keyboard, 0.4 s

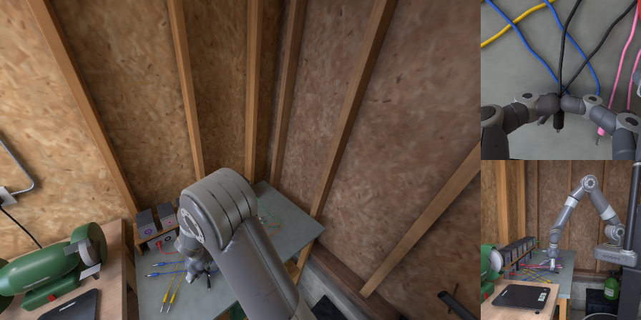R -167 802 392, 4 99 15, 64 -14 75, 0, tips 0 -13 157, 30 96 176, 0 9 160, -30 95 176. Base. Camera 846, 0 49 87, 100 0 0

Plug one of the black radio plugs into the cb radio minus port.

> d17 r2 w26 q22 l2
